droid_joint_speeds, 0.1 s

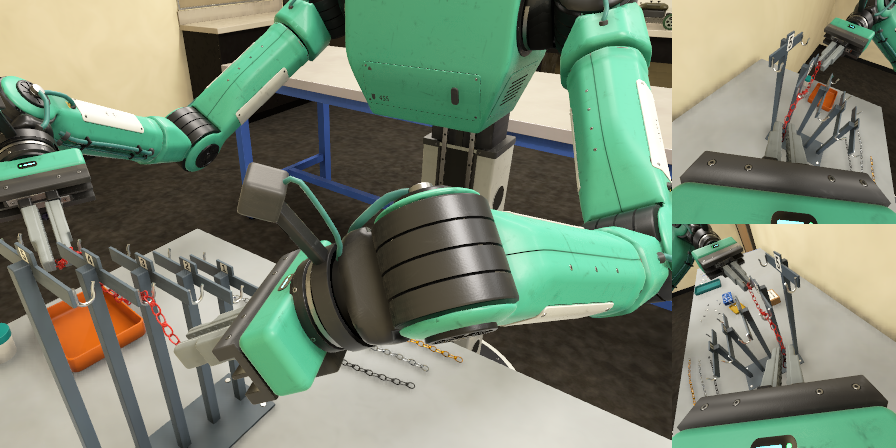R joints 52 17 -26 74 -103 74 -45, 772 -75 1092, 29 81 -51, 94 -34 -1, 7. L joints 52 24 -24 73 -97 76 -50, 773 161 1097, 30 -80 -51, -94 -35 -1, 7. Torso joints 716. Base. Camera 932 425 1363, -69 -54 -49, -61 79 -2

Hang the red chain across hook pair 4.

[-0.04, -0.10, -0.08, -0.05, -0.07, -0.12, -0.01, 1.00, -0.05, -0.09, -0.07, -0.03, -0.07, -0.12, -0.02, 1.00, 0.001, 0.000, 0.000, 0.00]
